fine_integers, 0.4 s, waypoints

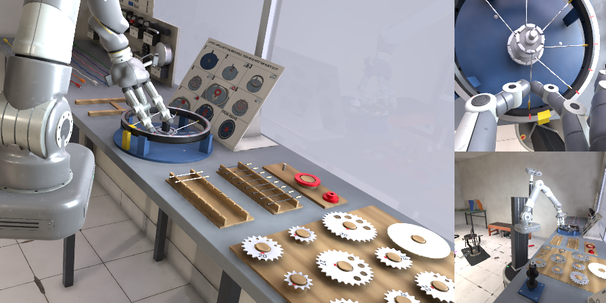R 273 458 88, 40 1 -92, 39 -91 16, 0, tips 0 -12 175, 30 109 170, 0 9 178, -30 114 166. Base. Camera 231 -864 552, 21 90 -38, 98 -16 15
27278,45790,8770,29274,6518,6201,0,0,-1199,17548,3034,10852,16983,0,886,17799,-3035,11351,16643,0,0,0

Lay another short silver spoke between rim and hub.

26790,45582,7917,28952,6674,3749,0,0,-771,17391,3034,11497,16502,0,193,17527,-3034,11437,16561,-4,-1,4
